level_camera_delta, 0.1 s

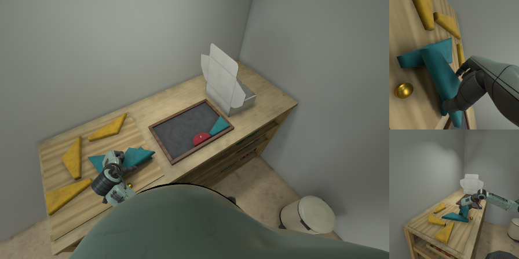R -334 771 347, 33 82 47, -82 1 57, 53, tips 20 7 149, 20 105 150, 8 54 76, -14 52 68. Base. Camera 857, 0 82 58, 100 0 0

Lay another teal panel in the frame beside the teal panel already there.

R536499535501492500485t500515500i501485500m500500500r500500500
